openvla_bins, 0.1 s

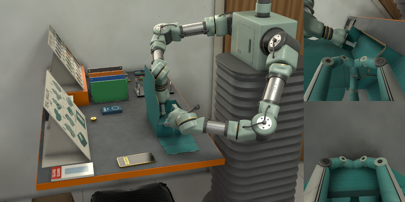R 43 61 2035, 3 81 59, 95 15 -25, 6, tips 0 -9 129, 6 0 129, -15 10 130. L 92 68 1821, -21 -8 97, 89 39 23, 0, tips 0 5 131, 7 -3 131, -4 -4 131. Base. Camera 887, -3 -91 -40

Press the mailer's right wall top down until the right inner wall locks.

128 128 128 128 128 128 8 128 128 128 128 128 128 128 128 128 128 121 125 128 128 128 0 128 139 135 140 121 138 116 121 138 128 128 128
